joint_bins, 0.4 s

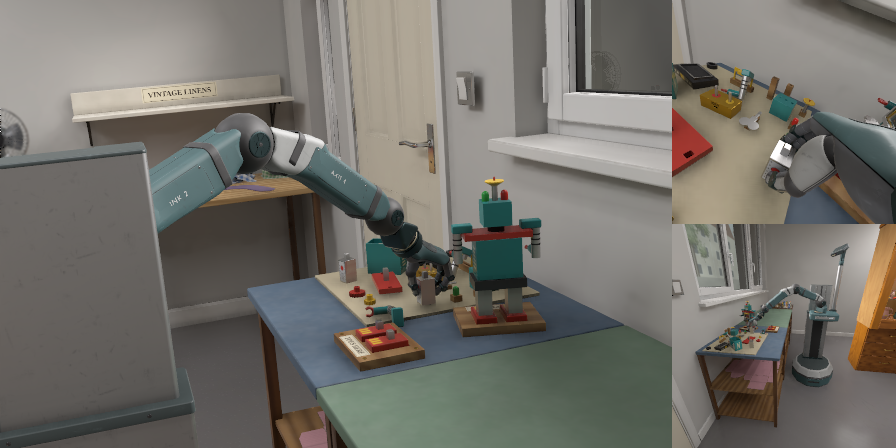R joints 65 60 67 12 32, 410 -672 48, 35 1 -94, 0 -100 -1, 27, tips 16 26 124, 23 68 125, 6 68 125. Torso joints 561. Base. Camera -1053 -89 557, 94 -26 -22, -28 -96 -8

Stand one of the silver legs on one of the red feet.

127 87 189 109 129 32 128 128 128 128 127 128 128 127 128 128 128 128 128
